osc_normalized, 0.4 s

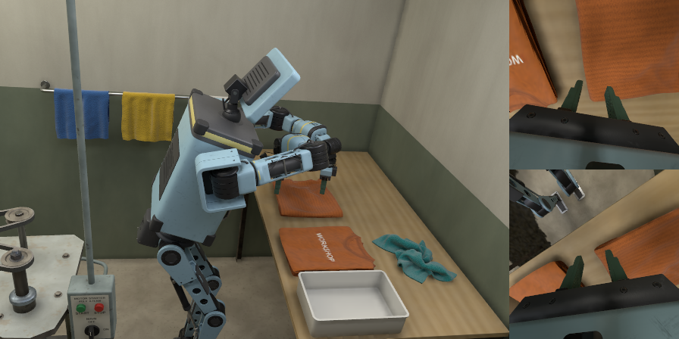R 331 125 942, -1 -1 -100, 33 94 -1, 41. L 538 127 942, 1 -1 -100, 34 94 -1, 41. Base. Camera -169 -1589 1981, 19 86 -47, 98 -16 11

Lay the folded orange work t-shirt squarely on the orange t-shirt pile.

[0.040, 0.002, -0.016, -0.011, -0.009, -0.450, 0.21, 0.060, -0.007, -0.017, 0.007, -0.006, -0.450, 0.19, 0.000, 0.000, 0.000]
